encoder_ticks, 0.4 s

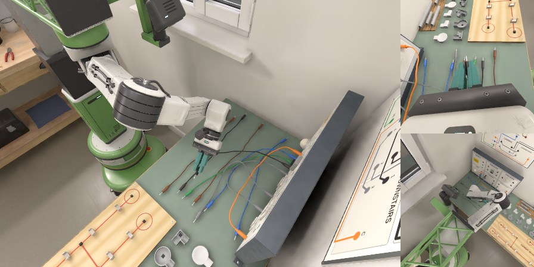R joints 17 108 -128 125 84 -98 0, 762 15 1000, 18 -74 -64, -97 -24 0, 10. Torso joints 471. Base. Camera 994 -226 1691, -39 43 -81, 76 65 -2
2246,3280,587,3474,3001,928,2049,10,471,0,0,2048

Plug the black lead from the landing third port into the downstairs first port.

2319,3274,587,3497,2688,982,1767,0,472,0,0,2048
